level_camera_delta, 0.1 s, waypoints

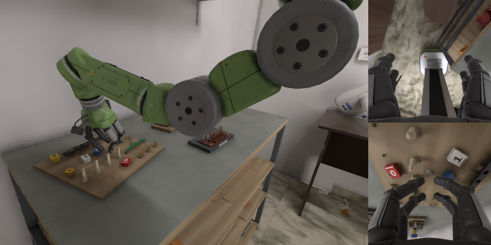R -221 307 547, 8 95 29, -96 0 27, 17, tips 18 -16 146, 18 16 146, -18 16 147, -18 -16 147. L -255 166 65, 0 100 0, 16 0 99, 126, tips 18 74 147, 18 -74 147, -18 -74 147, -18 74 147. Base. Camera 357, 2 37 93, 100 -6 0

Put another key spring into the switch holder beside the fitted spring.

R500516500499501500502t500500500i500500500m500502500r500498500 L500500500500500500500 B500500501
